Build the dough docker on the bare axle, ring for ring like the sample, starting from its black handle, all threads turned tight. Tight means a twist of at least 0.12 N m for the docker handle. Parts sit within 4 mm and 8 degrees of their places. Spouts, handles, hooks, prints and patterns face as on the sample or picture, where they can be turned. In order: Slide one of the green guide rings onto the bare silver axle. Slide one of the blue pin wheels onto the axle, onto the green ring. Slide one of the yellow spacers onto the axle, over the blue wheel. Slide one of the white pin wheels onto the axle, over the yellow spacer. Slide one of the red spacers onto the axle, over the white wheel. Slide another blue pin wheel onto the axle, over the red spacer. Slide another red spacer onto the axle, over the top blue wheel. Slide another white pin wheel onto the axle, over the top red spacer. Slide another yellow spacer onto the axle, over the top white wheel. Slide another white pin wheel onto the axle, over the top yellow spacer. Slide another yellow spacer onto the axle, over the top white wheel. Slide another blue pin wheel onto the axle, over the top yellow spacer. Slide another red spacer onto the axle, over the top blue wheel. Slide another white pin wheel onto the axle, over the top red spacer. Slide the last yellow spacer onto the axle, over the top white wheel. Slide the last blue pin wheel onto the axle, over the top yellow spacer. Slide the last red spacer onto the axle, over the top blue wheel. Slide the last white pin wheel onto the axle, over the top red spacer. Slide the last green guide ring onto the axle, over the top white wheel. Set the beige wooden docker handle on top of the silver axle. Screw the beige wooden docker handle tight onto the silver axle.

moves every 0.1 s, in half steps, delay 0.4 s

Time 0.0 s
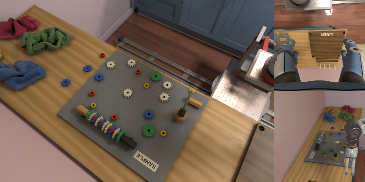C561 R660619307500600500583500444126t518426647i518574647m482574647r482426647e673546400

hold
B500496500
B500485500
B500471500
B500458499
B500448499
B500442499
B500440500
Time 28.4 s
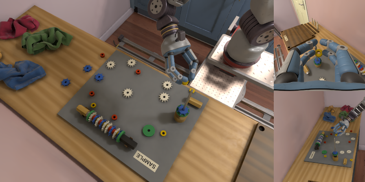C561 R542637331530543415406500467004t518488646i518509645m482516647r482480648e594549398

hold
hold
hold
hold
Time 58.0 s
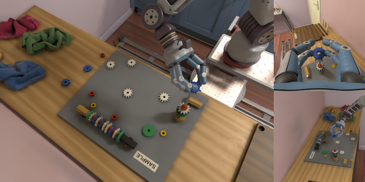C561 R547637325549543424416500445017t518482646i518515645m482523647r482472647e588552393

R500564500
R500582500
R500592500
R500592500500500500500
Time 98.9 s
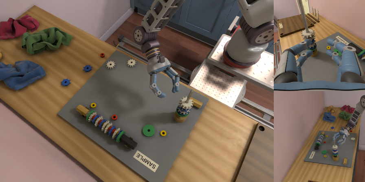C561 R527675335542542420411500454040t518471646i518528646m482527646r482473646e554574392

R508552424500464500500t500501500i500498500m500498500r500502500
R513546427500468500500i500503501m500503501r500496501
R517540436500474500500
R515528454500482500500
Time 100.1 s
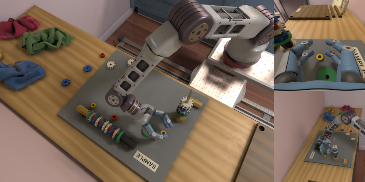C561 R527698306578543454449500414032t518476646i518524646m482524647r482476647e540605363

R500516500501500502500
R500528500
R500532500501500502500
R498528500501500502500
R500516500
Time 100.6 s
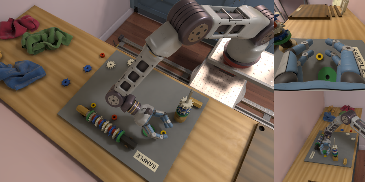C561 R527700305578543454449500414032t518476646i518524646m482524647r482476647e540606363

R500510500
hold
hold
R500502500499500498500t500503500i500497500m500497500r500504500
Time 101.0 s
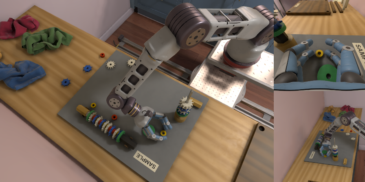C561 R527705305577545455449500414032t518476646i518524646m482524647r482476647e539609362

R498502501497500495500t500507500i500493500m500493500r500507500
Rt500510500i500490500m500490500r500510500
R500502500t500511500i500489500m500488500r500513499
Rt500502499i500496499m500496499r500508498
Rt500500499i500499499m500498499
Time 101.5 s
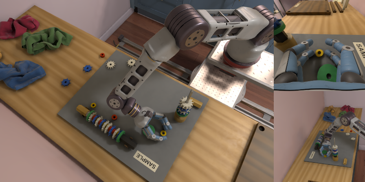C561 R527706306578543454449500414029t518477646i518523647m482524647r482476647e539610362

Ri500501499r500507497
Rt500499500m500498499
hold
hold
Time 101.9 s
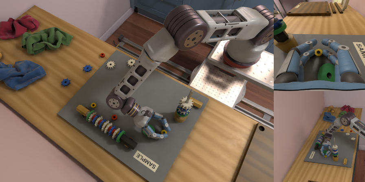C561 R527706306578542454449501414010t518487646i518514646m482516647r482478648e538611362

R500498498
R500496498
R500488500
R500476500
R500456500
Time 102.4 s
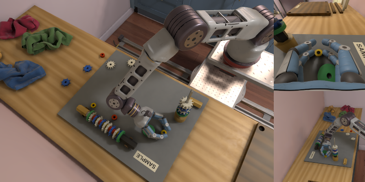C561 R527706306578542454449501414013t518485646i518514646m482516646r482478647e538611362

R502440500500502500500
R503420503500506500500
R505406505500508500500
R506398508500512500500
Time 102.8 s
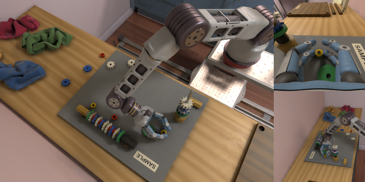C561 R527703306578543454449500414013t518485646i518514646m482518647r482480647e539609363

R508398508498518500500
R510396511498522500500
R511398513500524498500
R515398514500528498500
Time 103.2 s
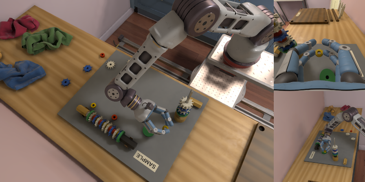C561 R528684306575543450445500417013t518485646i518514646m482518647r482480647e547592368

R517398516500530500500
R520400519500532500500
R525404523498532500500
R537420536498532500500
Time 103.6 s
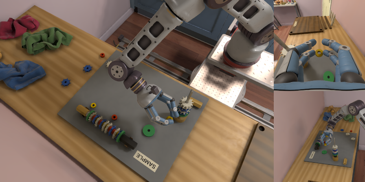C561 R529664308567543440433500426013t518485646i518514646m482518647r482480647e556578374

R550444547500532500500
R556474550500528500500
R552496548500522500500
R537508536500514498500
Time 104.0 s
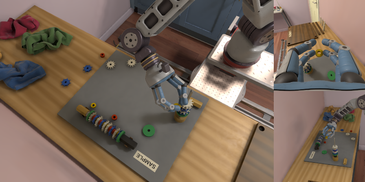C561 R533642312551542425417500444013t518485646i518514646m482518647r482480647e574560385

R523506522500508500500
R508504508500504500500
hold
hold
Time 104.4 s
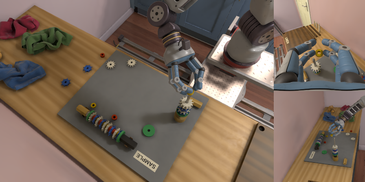C561 R544635322533542416407500463013t518485646i518514646m482518647r482480647e595549394

hold
R500500500
hold
hold
